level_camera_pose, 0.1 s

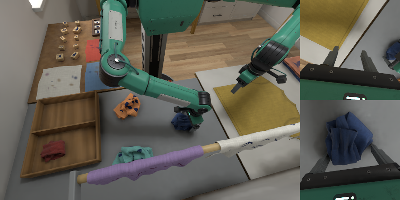R 226 702 305, -2 100 3, -24 -4 97, 107. L 447 537 409, 0 100 1, -83 0 -56, 60. Base. Camera 719, 2 85 52, 100 -3 0
R557676326498600503476496597107 L612634352500600501417500444060 B500500500

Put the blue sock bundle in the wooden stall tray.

R556676327499600499476500597107
